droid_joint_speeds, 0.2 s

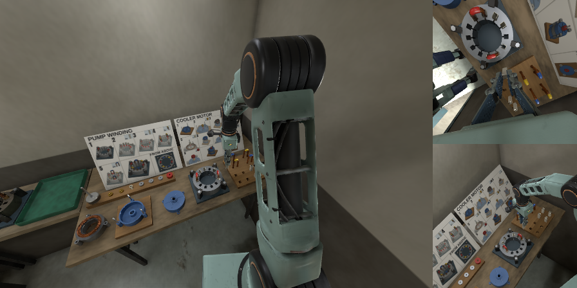R joints -10 28 -4 106 2 47 -89, 498 49 132, -2 -1 -100, 100 5 -2, 13. Torso joints 424. Base. Camera 4 131 695, 74 -4 -67, -5 -100 0

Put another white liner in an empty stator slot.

[-0.47, 0.25, -0.01, -0.41, 0.09, 0.17, 1.05, 0.95, 0.000, 0.000, 0.000, 0.00]
